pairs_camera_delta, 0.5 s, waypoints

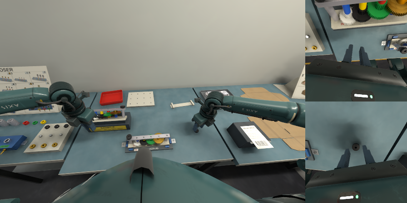R 255 144 568, 0 71 70, 89 -32 33, 39. L -292 122 476, 0 72 70, 97 16 -17, 21. Base. Camera 542, 0 -71 -70

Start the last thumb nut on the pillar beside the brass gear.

R: position x=-1 y=+19 z=+18 rotation rx=+0.0 ry=+0.3 rz=+0.4 | L: position x=+0 y=+0 z=+0 | base forward=+0 left=+0 turn_left=+0.0
